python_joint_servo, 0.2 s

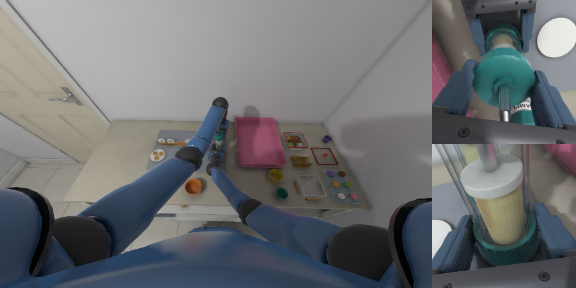R joints -33 20 51 -82 -39 -84, 657 -1 32, 93 -13 -35, -14 -99 2, 68. L joints -21 49 49 -1 -98 -3, 657 -2 158, 0 1 -100, 40 92 1, 62. Torso joints 718. Base. Camera 103 2 834, 58 2 -81, 3 -100 0
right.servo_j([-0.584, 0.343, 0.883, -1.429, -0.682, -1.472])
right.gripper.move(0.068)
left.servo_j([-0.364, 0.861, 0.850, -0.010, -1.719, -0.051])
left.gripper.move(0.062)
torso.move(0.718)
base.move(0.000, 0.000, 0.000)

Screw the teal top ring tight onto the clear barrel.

right.servo_j([-0.583, 0.338, 0.889, -1.426, -0.676, -1.464])
right.gripper.move(0.058)
left.servo_j([-0.360, 0.855, 0.860, 0.005, -1.715, -0.533])
left.gripper.move(0.052)
